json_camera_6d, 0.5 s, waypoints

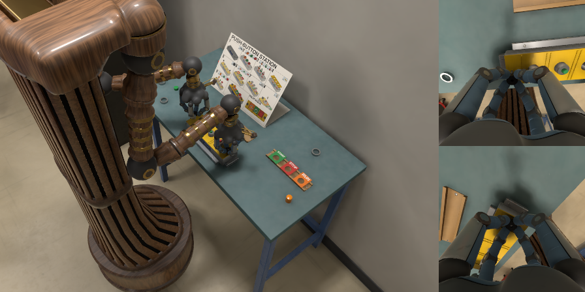R 41 12 1754, -1 62 78, -92 29 -25, 18, tips 0 -19 178, 18 0 178, 0 18 179, -20 0 178. L -117 -160 1863, -2 63 78, 98 18 -13, 19, tips 0 19 178, 18 0 179, 1 -19 178, -20 0 178. Base. Camera 1458, 1 -62 -78
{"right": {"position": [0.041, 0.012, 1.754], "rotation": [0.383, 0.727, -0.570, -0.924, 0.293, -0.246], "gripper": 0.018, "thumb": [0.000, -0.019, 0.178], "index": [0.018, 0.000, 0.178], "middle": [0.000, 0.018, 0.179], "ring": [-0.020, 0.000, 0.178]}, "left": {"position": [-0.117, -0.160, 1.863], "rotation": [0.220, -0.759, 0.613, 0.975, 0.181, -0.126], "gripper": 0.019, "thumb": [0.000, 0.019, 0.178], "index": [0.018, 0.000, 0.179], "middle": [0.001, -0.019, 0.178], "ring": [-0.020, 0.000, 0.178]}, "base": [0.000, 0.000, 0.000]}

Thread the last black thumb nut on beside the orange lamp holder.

{"right": {"position": [0.041, 0.013, 1.754], "rotation": [0.383, 0.726, -0.571, -0.924, 0.294, -0.246], "gripper": 0.004, "thumb": [-0.001, -0.008, 0.172], "index": [0.004, 0.000, 0.170], "middle": [0.001, 0.000, 0.169], "ring": [-0.003, 0.000, 0.168]}, "left": {"position": [-0.116, -0.153, 1.874], "rotation": [0.211, -0.761, 0.613, 0.977, 0.169, -0.126], "gripper": 0.004, "thumb": [0.000, 0.008, 0.172], "index": [0.001, -0.001, 0.170], "middle": [0.000, -0.003, 0.169], "ring": [-0.002, 0.002, 0.168]}, "base": [0.000, 0.000, 0.000]}
